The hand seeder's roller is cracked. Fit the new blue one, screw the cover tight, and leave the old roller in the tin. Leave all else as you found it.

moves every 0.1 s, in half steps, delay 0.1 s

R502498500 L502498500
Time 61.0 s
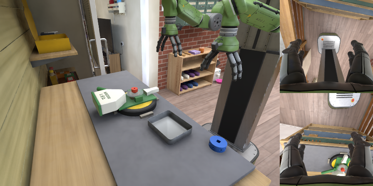C528 R542559479500600500558500418126t518426647i518574647m482574647r482426647e608524506 L587566412500600500442500582126t518574647i518426647m482426647r482574647e661518426

B504498500
B514494500
B528487500
B541482500
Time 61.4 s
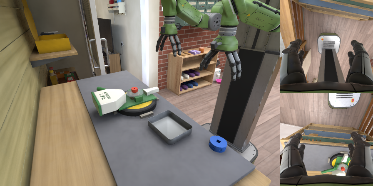C528 R540558478499600500558500418126t518426647i518574647m482574647r482426647e606524506 L584565412499600500442500582126t518574647i518426647m482426647r482574647e659518425

B548478500
B551477500
B547478500
B539482500
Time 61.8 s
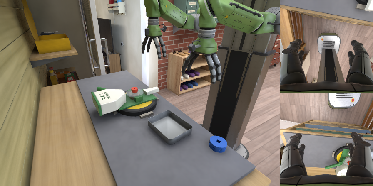C528 R520559474500600500558500418126t518426647i518574647m482574647r482426647e586524502 L564566408500600500442500582126t518574647i518426647m482426647r482574647e639518422

L514496503 B527488500
B513494500
hold
hold
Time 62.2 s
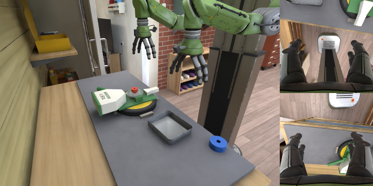C528 R506559472501600500558500418126t518426647i518574647m482574647r482426647e574524500 L551566405500600500442500582126t518574647i518426647m482426647r482574647e627518419

hold
hold
hold
hold
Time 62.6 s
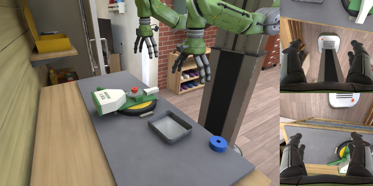C528 R508559472500600500558500418126t518426647i518574647m482574647r482426647e573524500 L553566406500600500442500582126t518574647i518426647m482426647r482574647e626518419

hold
R506498501
hold
hold
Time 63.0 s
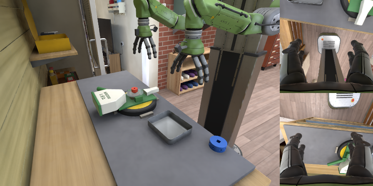C528 R507559472500600500558500418126t518426647i518574647m482574647r482426647e573524500 L552566406500600500442500582126t518574647i518426647m482426647r482574647e626518419

R493500494500492500500t500505500i500495500m500495500r500505500 L490500499500504500500t500495500i500505500m500505500r500495500
R479502484498480500500t500510500i500490500m500490500r500510500e479494493 L475500500500510500500t500489500i500511500m500511500r500489500
R460506471496462501500t500511500i500489500m500489500r500511500 L452498500500518500500t500488500i500512500m500512500r500488500
R442510458494444500500t500510500i500489500m500489500r500511500 L432498501500526500500t500490500i500511500m500511500r500489500
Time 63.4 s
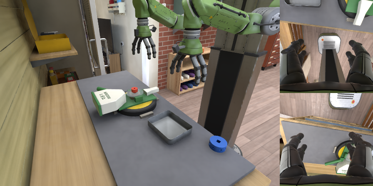C528 R505559470501600499565499424116t518434647i518566647m482566647r482434647e572523499 L549566406500600500446500584116t518566647i518434647m482434647r482566647e624518419

R425512446493424502500t500507500i500489500m500489500r500511500 L409498501500536500500t500494500i500511500m500511500r500489500
R412512434491410504500t500506500i500489500m500489500r500511500 L394496502500542502500t500495500i500511500m500511500r500489500
R403514428488402505500t500505500i500489500m500489500r500511500 L384494501500544502500t500495500i500511500m500511500r500489500
R401514425487400509500t500506500i500489500m500489500r500511500 L384496503501546502500t500494500i500511500m500511500r500489500
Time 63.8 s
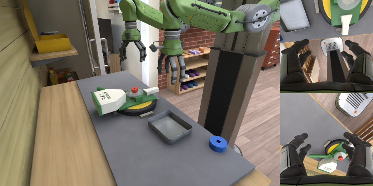C528 R489562458502600495595496470093t518444647i518553647m482553647r482447647e557522493 L529566405501600500470501595093t518557647i518448647m482448647r482552647e607515417

R404512424487400511500t500507500i500489500m500489500r500511500 L385494506501546504500t500493500i500511500m500511500r500489500
R404510422486400513500t500508500i500489500m500489500r500511500e414450457 L389494507501544504500t500492500i500511500m500511500r500489500e441482497
R409508421486402515500t500509500i500489500m500489500r500511500 L403494506501538504500t500491500i500512500m500512500r500488500e406464497
R413508420485404517500t500509500i500488500m500488500r500512500 L420494506500534502500t500491500i500512500m500512500r500488500
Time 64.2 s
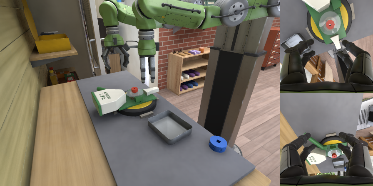C528 R468566441504599488592501539072t518452647i518540647m482540647r482460647e538516483 L506566406500600500501500600071t518548647i518461647m482461647r482539647e585508415

R427512430488416515500t500509500i500489500m500489500r500511500 L445494505500524502500t500491500i500512500m500512500r500488500
R443514442490432514500t500510500i500494500m500494500r500506500 L467496502501514504500t500490500i500513500m500513500r500487500
R466518462493454513500t500512500i500496500m500496500r500504500 L487498501501506504500t500488500i500507500m500507500r500493500
R485516480493470511500t500503500i500494499m500494499r500506499 L500496500t500488500i500506500m500506500r500494500
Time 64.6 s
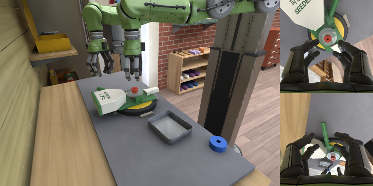C528 R454569428504598483557512581049t518464647i518529647m482529647r482471647e522506474 L494565407501600500516500599045t518536647i518475647m482475647r482525647e572501415

R499510496t500512497i500480494m500480494r500520494 Lt500487500i500504500m500504500r500496500
R502502500499496504500t500504500i500500499m500500499r500500499 Lt500496499i500508498m500508498r500492498
Ri500505501m500505501r500495501 Lt500488495i500521492m500521492r500480492
Rt500499501 Lt500498500i500501500m500501500r500499500
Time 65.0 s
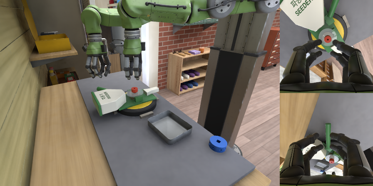C528 R453571426503598481549515586027t518474646i518517644m482517644r482483644e520506473 L494565407499600500516500599027t518523647i518480647m482480647r482520647e572501415

Lt500491498i500508497m500508497r500492497
Lt500502502i500489504m500489504r500510504
R506496500 Lr500508502
L507498498
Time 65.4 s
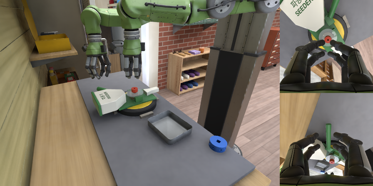C528 R452571426502598481549515586038t518473647i518527647m482527647r482473647e520506473 L494565407500600500516500599015t518517645i518486645m482486645r482514645e572501415

hold
hold
hold
R504508501 L501508502500504500500
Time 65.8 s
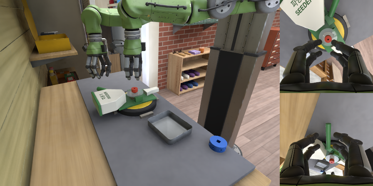C528 R453571426502598481549515586038t518473647i518527647m482527647r482473647e521506473 L495565406499600500516500599023t518520646i518480647m482480647r482520646e572502414

R504522501 L501520504500510500500
R504542501 L502538507500516500500
R502558500 L500550508500522500500
R502564499498500500500 L500556506500522500500
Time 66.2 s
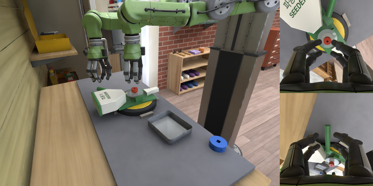C528 R453577426503598482549515586038t518473647i518527647m482527647r482473647e520507473 L494571407500600500524500597024t518520646i518480647m482480647r482520646e572503415

R503558497 L500550506500520500500
R505546495 L503538503500516500500
R505528495 L504526501500512502500
R505512497 L504512499500506502500
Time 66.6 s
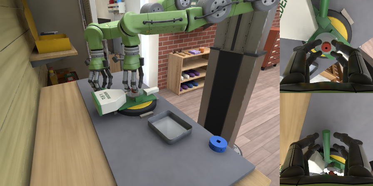C528 R453589425503598481549515586038t518473647i518527647m482527647r482473647e518509472 L494580408501600500537500593024t518520646i518480647m482480647r482520646e570505415

hold
hold
hold
R504498501
hold
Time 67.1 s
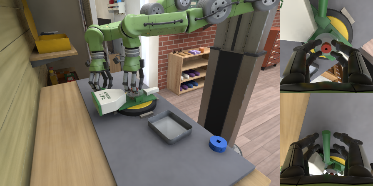C528 R453590425503598480549516586038t518473647i518527647m482527647r482473647e518509471 L494582408500600500538500592024t518520646i518480647m482480647r482520646e570506415

Rt500505500i500495500m500495500r500505500 Lt500496500i500505500m500505500r500496500
hold
Rt500505500i500495500m500495500r500505500 Lt500496500i500506500m500506500r500496500
Rt500505500i500495500m500495500r500505500 Lt500496501i500506500m500506500r500496501
Rt500505500i500495500m500495500r500505500 Lt500496501i500506500m500506500r500496501
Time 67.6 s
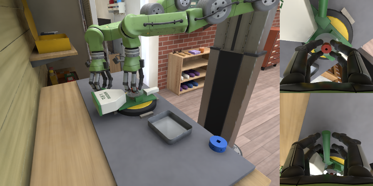C528 R453590425503598481549516586028t518478647i518522647m482522647r482478647e518509472 L494582408500600500538500592015t518516646i518485647m482485647r482517646e570506415

Rt500505500i500495500m500495500r500505500 Lt500495500i500506500m500506500r500495500
Rt500505500i500495500m500495500r500505500 Lt500494499i500506499m500506499r500494499
Rt500501500i500495500m500499500r500505500 L504500501t500494499i500501499m500507499r500496499
Rt500503498i500496498m500495498r500504498 Lt500494499r500499499
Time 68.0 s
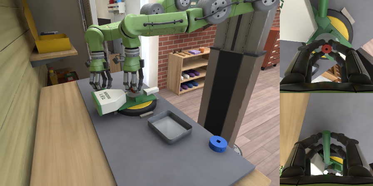C528 R453590425503598481549516586019t518483647i518518647m482518647r482482647e518509472 L494582408500600500538500592005t518511647i518490647m482489647r482513647e570506415

Rt500506497i500491496m500490496r500509496 Lt500495500
Rt500510496i500486494m500486494r500514494 L504500501500474500500t500497499i500506498m500507497r500494498
Ri500487495m500487495 L504498499500426500500t500495497i500512496m500512495r500489496
Rr500513495 L504498499500392500500t500491495i500516494m500516492r500485494
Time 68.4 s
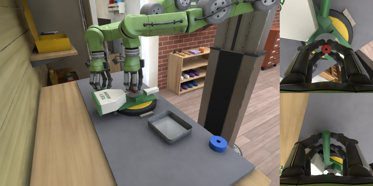C528 R453590425503598481549516586017t518484646i518516646m482517646r482483646e518509472 L494582408501600499526500596001t519508647i518490646m482491648r482511646e570506415

L504498501500378502500t500492496i500511496m500514494r500490496
L504496501500376502500t499493497m500513494
L502494500500376502500
L502494500500376500500t499493497i500507496m500513494r500493497
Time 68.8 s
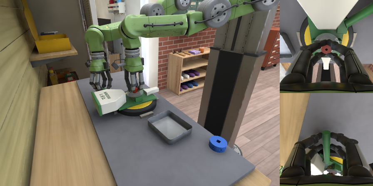C528 R453590425503598481549516586016t518484646i518516646m482517646r482484646e518509472 L494582408501600500445500584000t519506646i518496645m482493647r482506645e571509415

L502494500500376502500t499493497i500509496m500514494r500491496
L502494500500376502500t499493497i500510495r500490496
L502494500500376502500
L502494500500376500500t499493496
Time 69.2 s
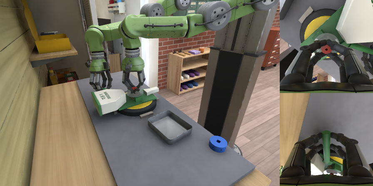C528 R453590425503598481549516586016t518484646i518516646m482517646r482484646e518509472 L494582408500600500401500511000t519505646i518496645m482494646r482506645e571511415

L502494500500376500500m500514493
L502494500498378500500
L502494500498378500500
L502494500500376502500
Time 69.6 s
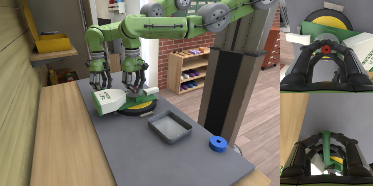C528 R453590425503598481549516586016t518484646i518516646m482517646r482484646e518509472 L494582408501600500428500431000t519505645i518496645m482494646r482506645e571513415

L502494499500376502500
L502494499500376500500
L502494499500378500500
L502494499498376500500
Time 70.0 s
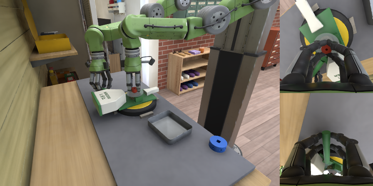C528 R453590425503598480549516586016t518484646i518516646m482517646r482484646e518509472 L494582408500600500495500400000t519505645i518496645m482494646r482506645e571515415

L502494499498376500500
L502494499500376500500
L502494499500378502500
L504494499500378500500
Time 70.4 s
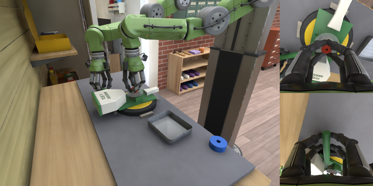C528 R453590425503598480549516586016t518484646i518516646m482517646r482484646e518509472 L494582408501600500574499433000t519505645i518496645m482495646r482506645e571515415

L504494499500378500500
L504494499500376500500
L504494501500376502500
L504494501500402502500
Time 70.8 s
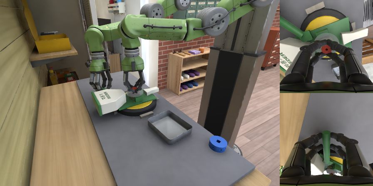C528 R453590425503598480549516586016t518484646i518516646m482517646r482484646e518509472 L494582408501600500597499524000t519505645i518496645m482495646r482506645e571516415

L504494501500450500500
hold
Lt499495498i500507497m500509496r500493497
hold
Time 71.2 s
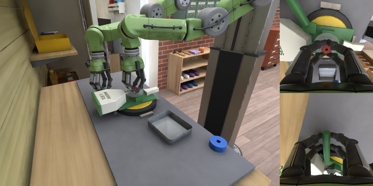C528 R453590425503598481549516586016t518484646i518516646m482517646r482484646e518509472 L494582408501600500584499554000t519505645i518496645m482495646r482506645e571516415

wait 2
R506494501
hold
Lm500511495
Lt499493497i500509496m500512494r500491496
Li500510495m500513493r500490495
Lt499492496r500489495
L504494501500498502500t499497498i500505497m500508496r500494497
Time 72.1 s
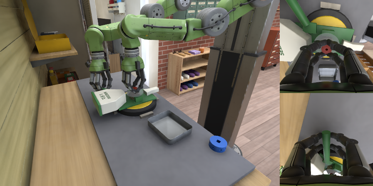C528 R453590425503598481549516586017t518484646i518516646m482517646r482484646e519509472 L494582408501600500584499554000t519505646i518496645m482494647r482507645e571516415

Lt499506500i500495500m500497499r500503500
Lt499511501i500487501m500489500r500510501
Lt499512501i500486502m500488500r500511501
L504492501t499511501i500485502m500487501r500512502
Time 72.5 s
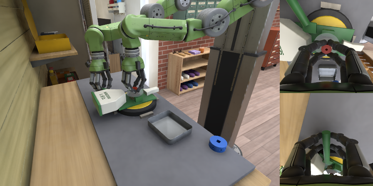C528 R453590425503598481549516586017t518484646i518516646m482517646r482483646e519509472 L494582408500600499584500554005t519512646i518491645m482490646r482510645e571517416

Lt500504500i500492501r500509501
L506498500502500500500t501500500i500498500m500498500r500504501
L505498497502508500500t500498500i500502500m500502500r500499500
L505498497500548502500
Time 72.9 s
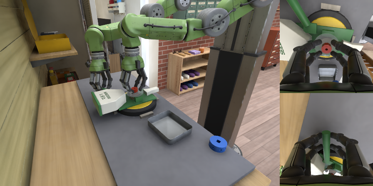C528 R453590425503598480549516586017t518484646i518516646m482517646r482483646e519509472 L494581409500600500584500554023t519519647i518480647m482480647r482520647e571517415

L504496499500594502500
L506498501500618500500
L504498501500624500500
L506498501500624500500
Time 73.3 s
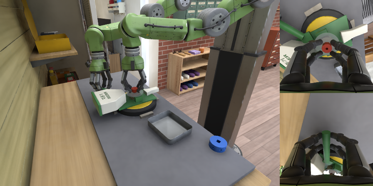C528 R453590425503598480549516586017t518484646i518516646m482517646r482483646e519509472 L494581408500600500600500493019t518517647i518483647m482483647r482518647e572517415

L504496499500622500500
L504498499498622500500
L504498499500624500500
L506498501500624500500
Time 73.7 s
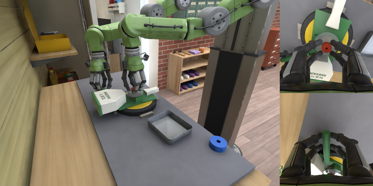C528 R453590425503598480549516586016t518484646i518516646m482517646r482483646e519509472 L494581408500600500558500419019t518517647i518483647m482483647r482518647e571516415

L504496499500622502500
L504496499500624502500
L504498499500624500500
L504496501498622500500
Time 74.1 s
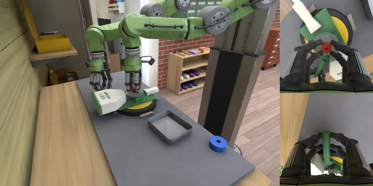C528 R453590425503598480549516586017t518484646i518516646m482517646r482483646e519509472 L494581408500600500486500401019t518517647i518483647m482483647r482518647e572515415

L506498501498622500500
L504496501500624502500
L504498499500624500500
L504498499500624500500
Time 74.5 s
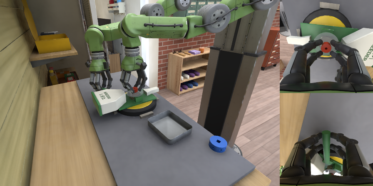C528 R453590425503598480549516586017t518484646i518516646m482517646r482483646e519509472 L493581408500600500410500457019t518517647i518483647m482483647r482518647e571513415

L506498500500624500500
L506498500500622502500
Re495498497 L504496499500622502500e494480499
L504498501500622500500
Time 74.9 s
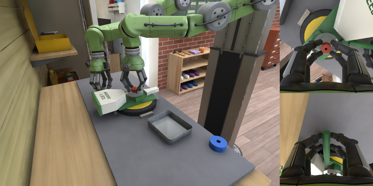C528 R453590425503598480549516586016t518484646i518516646m482517646r482483646e519509472 L494581408499600500409500541019t518517647i518483647m482483647r482518647e571512415

L504496501500624500500
R504494501 L504498501500624500500
L504496499500622502500
L504496499500622502500
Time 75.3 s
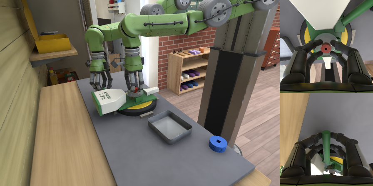C528 R453590425503598481549516586016t518484646i518516646m482517646r482483646e519510472 L494581409500600500474500596019t518517647i518483647m482483647r482518647e571508415

L504498499500614500500
L504498499500576500500
hold
hold
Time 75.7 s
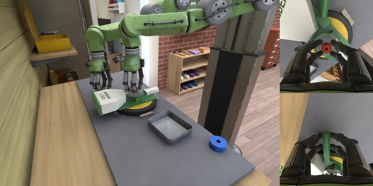C528 R453590425503598481549516586016t518484646i518516646m482517646r482484646e519510472 L494581408500600500538500593019t518517647i518483647m482483647r482518647e571506415

hold
L504498501500500500500
hold
Lt500495500i500505500m500505500r500495500
L506500500
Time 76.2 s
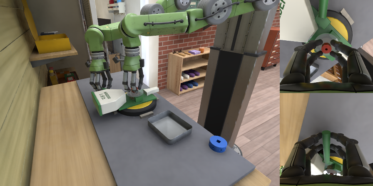C528 R453590425503598481549516586016t518484646i518516646m482517646r482484646e519510472 L494581408500600500538500592018t518517647i518483647m482483647r482518647e571506415

Lt500495500i500505500m500505500r500495500
L506500500t500495500i500505500m500505500r500494500
L504500501500498500500t500495500i500505500m500506500r500494500
Lt500499500i500505500m500501500r500494500
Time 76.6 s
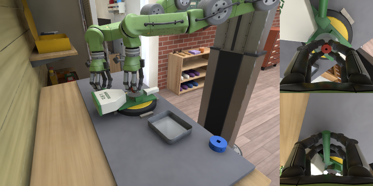C528 R453590425503598481549516586017t518484646i518516646m482517646r482484646e519510472 L494581408500600500538500592006t518511647i518489647m482488647r482512647e571507415

L504498501500474500500i500506499m500500499r500493499
L504498499500428500500t500497499i500502499m500505498r500496498
L504498499500392500500t500493497i500507496m500511496r500492496
L504498499500378500500t500490496i500511494m500515494r500488494
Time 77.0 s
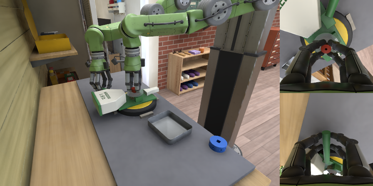C528 R453590425503598480549516586016t518484646i518516646m482517646r482484646e519510472 L494581409500600500506500600002t518510647i518492647m482488647r482509647e571507415

L504498499500376502500t500490496i500513494m500516494r500486494
L504496501500376502500m500514494r500487494
L504496501500376500500
L504496501502376500500r500487494
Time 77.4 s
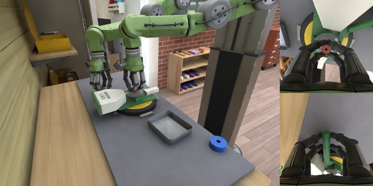C528 R453590425503598481549516586016t518484646i518516646m482517646r482484646e519510472 L494582408500600500428500569000t519506646i518493646m482492646r482508646e571510415

L504496501500376500500m500513494
L504496501500378500500
L504496501500378500500
L504496501500376500500
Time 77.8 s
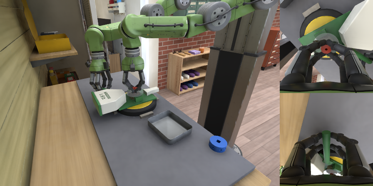C528 R453590425503598481549516586016t518484646i518516646m482517646r482484646e519510472 L494582408500600500401500489000t519506646i518494646m482492646r482508646e571512415

L504496501500376500500
L504496501500376500500
L504496501500378500500
L504496501500376500500
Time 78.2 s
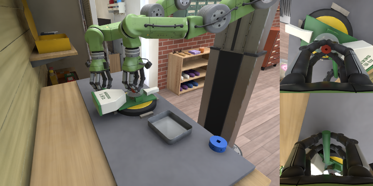C528 R453590425503598481549516586016t518484646i518516646m482517646r482484646e519510472 L494582408500600500445500417000t519506646i518494646m482492646r482508646e571513415

L504496501500376502500
L504496501500376500500
L504496501502376500500
L504496501502378500500
